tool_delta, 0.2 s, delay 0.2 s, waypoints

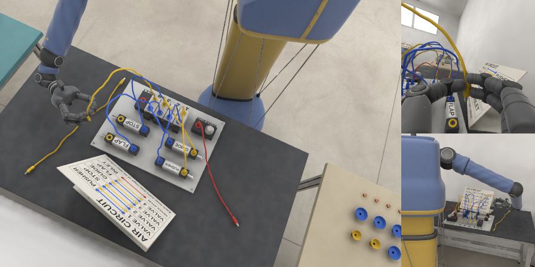R -336 1035 409, 75 -9 -66, -66 -16 -73, 1, tips 0 -15 158, 15 5 160, -15 13 160. Base. Camera 1251, 10 94 32, 99 -10 0

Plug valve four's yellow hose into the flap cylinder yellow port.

R490479536482491526499t500515490i500488492m500486492 B500500500
